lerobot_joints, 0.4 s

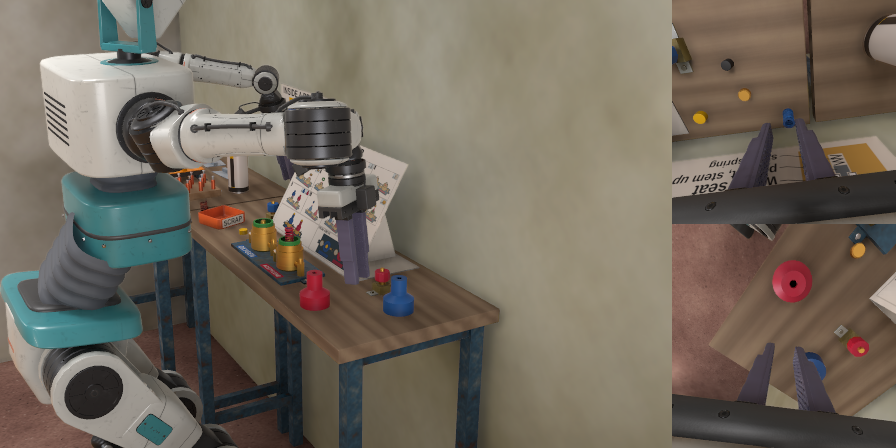R joints 117 70 -123 130 -94 82 -60, 354 -315 78, 6 -10 -99, 87 48 0, 27. L joints 97 56 -106 85 88 -68 29, 569 367 65, 24 0 -97, 1 100 0, 32. Torso joints 255. Base. Camera -354 -1477 629, 47 82 -32, 87 -50 0
{"right_j1.pos": 117.4, "right_j2.pos": 69.9, "right_j3.pos": -122.8, "right_j4.pos": 130.5, "right_j5.pos": -93.6, "right_j6.pos": 82.2, "right_j7.pos": -60.3, "right_grip.pos": 21, "left_j1.pos": 97.4, "left_j2.pos": 56.5, "left_j3.pos": -106.1, "left_j4.pos": 85.3, "left_j5.pos": 88.2, "left_j6.pos": -68.3, "left_j7.pos": 29.1, "left_grip.pos": 25, "t1.pos": 254.9, "forward.pos": 0.0, "left.pos": 0.0, "turn_left.pos": 0.0}

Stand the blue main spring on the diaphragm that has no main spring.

{"right_j1.pos": 117.4, "right_j2.pos": 69.8, "right_j3.pos": -122.9, "right_j4.pos": 130.4, "right_j5.pos": -93.6, "right_j6.pos": 82.1, "right_j7.pos": -60.3, "right_grip.pos": 21, "left_j1.pos": 96.5, "left_j2.pos": 55.4, "left_j3.pos": -106.2, "left_j4.pos": 82.1, "left_j5.pos": 88.6, "left_j6.pos": -66.8, "left_j7.pos": 26.5, "left_grip.pos": 25, "t1.pos": 254.8, "forward.pos": 0.0, "left.pos": 0.0, "turn_left.pos": 0.0}
